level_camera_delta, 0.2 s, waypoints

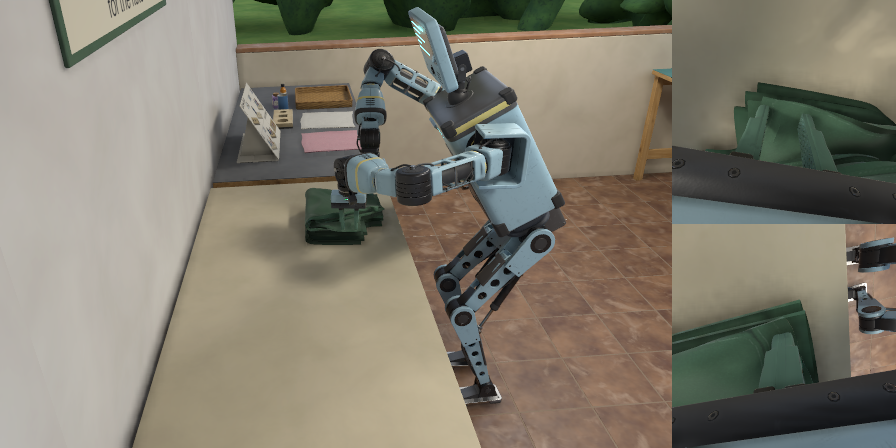R 99 900 2014, 0 100 0, 100 0 6, 0. L 16 899 1742, 0 100 1, -100 0 10, 33. Base. Camera 1764, -1 46 89, 100 3 0

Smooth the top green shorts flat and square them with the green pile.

R507501500500500499500 L499501499500500500500 B500500500
